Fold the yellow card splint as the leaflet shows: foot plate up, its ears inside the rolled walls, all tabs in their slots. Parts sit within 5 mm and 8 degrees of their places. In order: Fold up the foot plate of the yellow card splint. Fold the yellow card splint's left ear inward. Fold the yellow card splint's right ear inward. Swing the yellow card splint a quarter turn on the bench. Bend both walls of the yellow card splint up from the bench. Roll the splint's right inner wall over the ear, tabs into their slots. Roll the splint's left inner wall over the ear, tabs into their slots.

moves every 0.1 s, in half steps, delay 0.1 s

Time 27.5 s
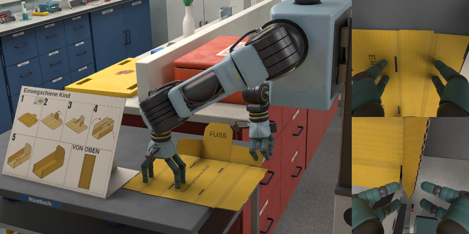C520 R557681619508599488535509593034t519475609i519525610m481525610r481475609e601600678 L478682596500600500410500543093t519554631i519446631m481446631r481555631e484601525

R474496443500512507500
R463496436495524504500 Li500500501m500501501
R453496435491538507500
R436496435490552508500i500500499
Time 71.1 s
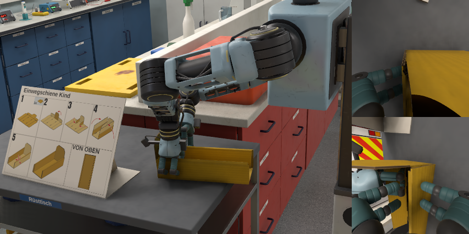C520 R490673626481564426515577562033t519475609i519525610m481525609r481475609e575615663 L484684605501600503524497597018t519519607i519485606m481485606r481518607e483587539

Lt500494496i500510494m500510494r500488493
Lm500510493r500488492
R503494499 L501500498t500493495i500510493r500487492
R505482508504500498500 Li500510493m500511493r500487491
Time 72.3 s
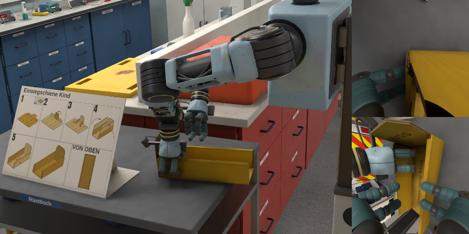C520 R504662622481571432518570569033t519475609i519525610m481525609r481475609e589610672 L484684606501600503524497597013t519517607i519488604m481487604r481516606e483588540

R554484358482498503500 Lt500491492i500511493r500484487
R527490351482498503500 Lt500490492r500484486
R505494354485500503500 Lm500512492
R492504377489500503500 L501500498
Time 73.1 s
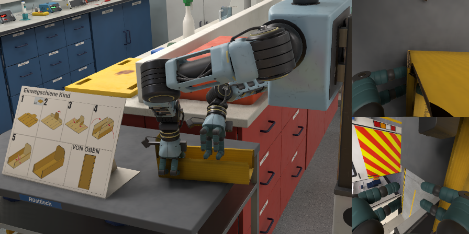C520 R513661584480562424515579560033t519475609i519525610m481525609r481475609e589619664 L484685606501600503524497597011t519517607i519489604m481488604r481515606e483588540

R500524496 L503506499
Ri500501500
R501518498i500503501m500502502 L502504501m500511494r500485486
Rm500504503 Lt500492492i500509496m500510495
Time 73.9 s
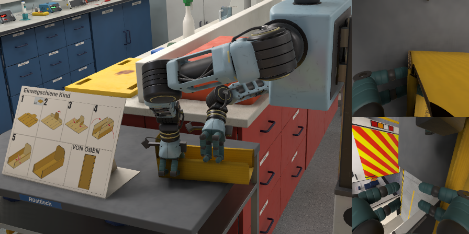C520 R512663583480564426516577562029t519475609i519521607m481521607r481475609e588620663 L484685605501600503524496597008t519515606i519491603m481490602r481513605e483588540

R501514498i500509504m500508505 L502504501t500492491
R500516500i500509504m500508505
R502520501492500502500i500509504m500508505 L502506501i500507498m500509497r500486485
Ri500510504m500508505
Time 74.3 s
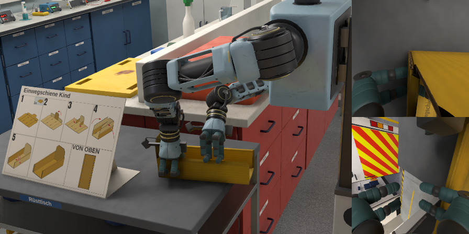C520 R512663583480564426516577562031t519475609i519523608m481523608r481475609e588620663 L484685605501600503524497597008t519515606i519491602m481490602r481513605e483588540

Ri500510504m500509505 Li500506499m500507498
Ri500510504 Li500505500m500507499
Ri500511504m500510506
Lm500506500
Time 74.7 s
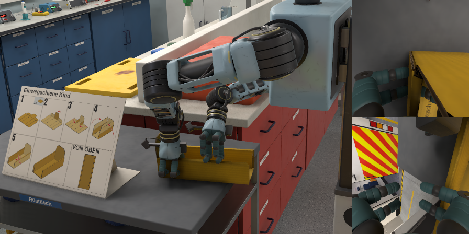C520 R512663583480565427516576563032t519475609i519523609m481523609r481475609e588619663 L484686605501600503524496597006t519514606i519492602m481491601r481512605e483589540

R500520500490500501500 Li500504501
Rm500510505
Ri500511503 Lt500492490
R502520501 Lt500494491i500502502m500504501r500488486
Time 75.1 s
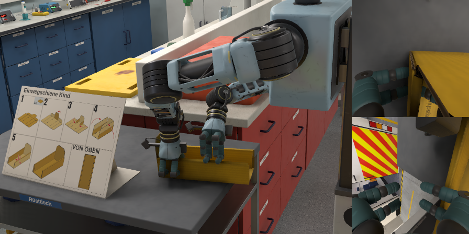C520 R512663583480565427517576563033t519475609i519524610m481524609r481475609e588619663 L484686605501600503524496597005t519514606i519493602m481491602r481512605e483589540

R503520502489498503500m500510505 Lt500495493i500499504m500501504r500490489
R503522502i500511503 Lt500497494i500497505m500499505r500492490
R504532505 L502506504m500498506r500493492
R503542506i500511503 L502506504t500498496m500499503r500496495
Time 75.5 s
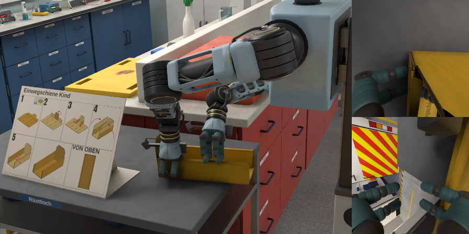C520 R512664583480565427516576563033t519475609i519525610m481524610r481475609e588619663 L484686605501600503524496597007t519514606i519490606m481490605r481510603e484589540

R503542506m500511505 L501508503t500501499i500503496m500503496r500500501
Rm500512505 Lt500494498i500510494m500510493r500494500
R497500501500500500500t500501500m500512505r500501499 L497502501t500494498i500509495m500510494
R497500501m500513505r500501500
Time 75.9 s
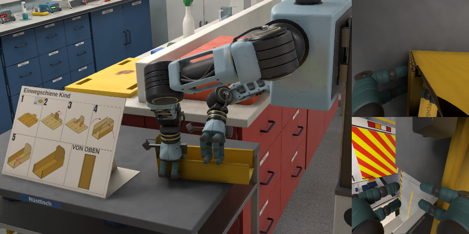C520 R513665584480567428517575564032t519475609i519523609m481522609r481475609e588619663 L485687605501600503524496597005t519512606i519491605m481490605r481510603e484589540

Rm500513505 Lr500493498
L499500502r500493497
Ri500507500m500508502 Li500507495
R503502502m500507501 Lt500497498
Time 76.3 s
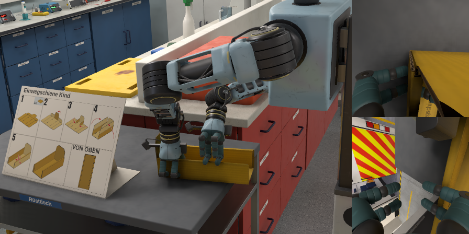C520 R512664584480567429517574565036t519476609i519528612m481528612r481476609e587619663 L484686606501600503524497597005t519512607i519491606m481490606r481510604e484589540

R505486512498498499500i500505499m500506501
R508466530501498498500i500504499m500505500 Lm500508495r500494497
R498456566508498498500i500500498m500502499
R486462603515498495500i500498498m500497497
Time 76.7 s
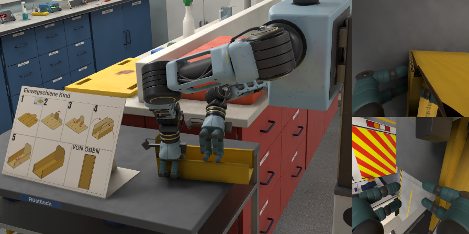C520 R512661587481567429517574565035t519476609i519527612m481529613r481476609e588618665 L484686606502600503524496597005t519512607i519491606m481490606r481510604e484589540

R474478631520498493500i500497498m500496497
R464488648523500493500
R454496652522500494500 Li500506496
R442498649519500495500
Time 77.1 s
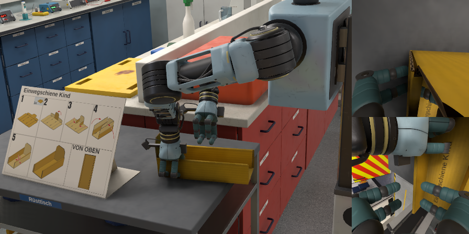C520 R508658608484575436519566573032t519476609i519525610m481525610r481476609e588611671 L484686606502600503524497597005t519512607i519491606m481490607r481510604e484589540

R423500638514500496500
R402500623
R382502605
R369506585
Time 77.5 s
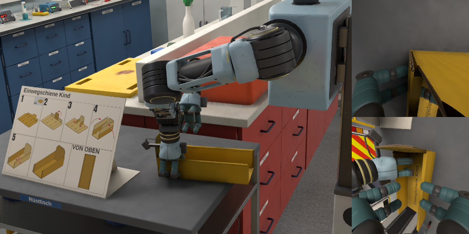C520 R495658631485580441520561577032t519476609i519524609m481525610r481476609e581607673 L484686606501600503524497597005t519512607i519491606m481490607r481510604e484589540

R364518550
R368530515
R399542478
R437546453
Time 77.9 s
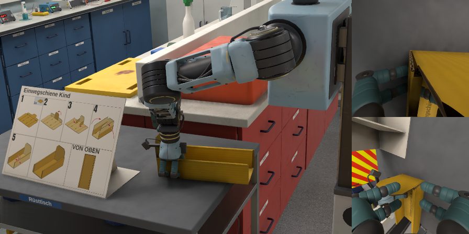C520 R474661640486579440520561576032t519476609i519524609m481525610r481476609e559605664 L484686606501600503524497597005t519512607i519491606m481490607r481510604e483589540

R482538452
R516522465
R532510477
R534502485
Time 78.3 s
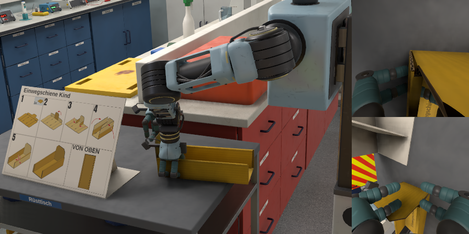C520 R470667633485580442520560577032t519476609i519524609m481525610r481476609e552605657 L484686606501600503524497597005t519512607i519491606m481490607r481510604e484589540

R527502490502500501500
R516500493
hold
hold
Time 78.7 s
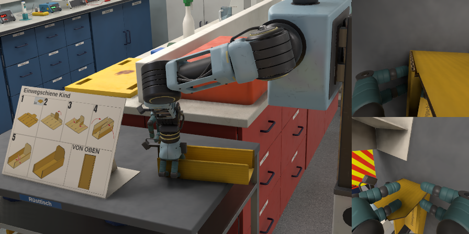C520 R474667632485580442520560578032t519476609i519524609m481525610r481476609e557607660 L484686606501600503525497597005t519512607i519492606m481490607r481510604e484589540

hold
R500500500 Lt500498499i500505497m500506496r500495498
R495498504 L499500497t500499500i500502499m500502498r500498499
R493494512r500499500 L499498497t500501500i500499500m500499500r500501500
R490486524503500499500 Lt500503500i500497500m500497500r500503500
R495474539505500499500 L499496497t500505500i500495500m500495500r500505500
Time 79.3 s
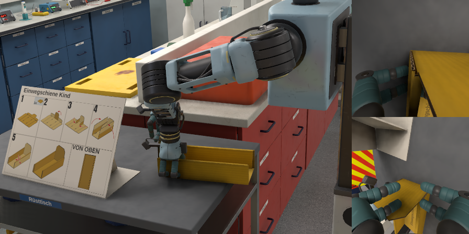C520 R473667633485580442520560578032t519476609i519524609m481525610r481476609e556607660 L484686606501600503524497597006t519513607i519491607m481489607r481511605e483589540

R504462549510500499500 L501492498t500514503i500483503m500484503r500515505
R518454557514500496500 L501474498t500521511i500473512m500474512r500524514
R527450556515500497500r500501500 L504452498t500516509i500478511m500479511r500520512
R544452544519500495500 L504420493t500511507i500486508m500487508r500514509
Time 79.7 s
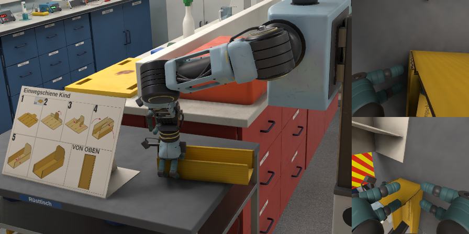C520 R473662640486583446521556580032t519476609i519524609m481525610r481475609e557603663 L484685606501600503524497597032t519526611i519478611m481476611r481523610e483588540

R559456530520500493500 L505394484503500499500t500504503
R572460515523500493500 L506384459508500498500
R581466504525500494500 L508386431514500496500i500499501
R585468497525500494500 L512394405519502495500
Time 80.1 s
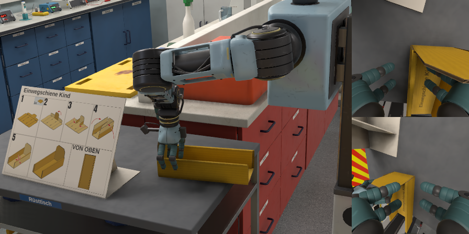C520 R481655647488589456522546586032t519476609i519524609m481525610r481476609e564600670 L485670604501600505524495597056t519536619i519464618m481463619r481536618e478579534

R581472492523500493500 L516404394522502494500
R567476493518500492500 L515422404519502495500
R549484496513500494500 L514442425515502495500
R529492498 L509466454
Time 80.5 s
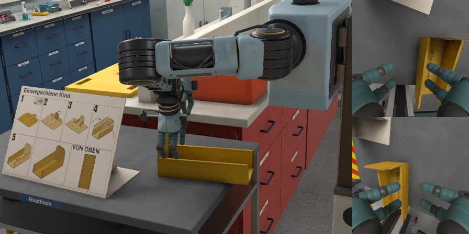C520 R494650647491594468524533591032t519476609i519524609m481525610r481476609e575597677 L486654589503599516525483595057t519536619i519463619m481463619r481537619e474569511

hold
hold
hold
L504498498
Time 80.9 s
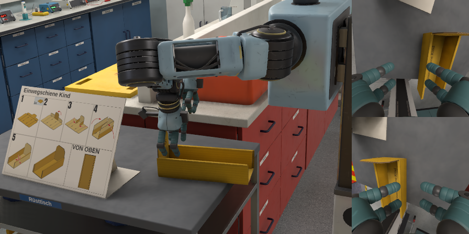C520 R497649647492595471525530592032t519476609i519524609m481525610r481476609e577596678 L487650583505598520525479595057t519536619i519463619m481463619r481537619e475567502

hold
hold
hold
hold
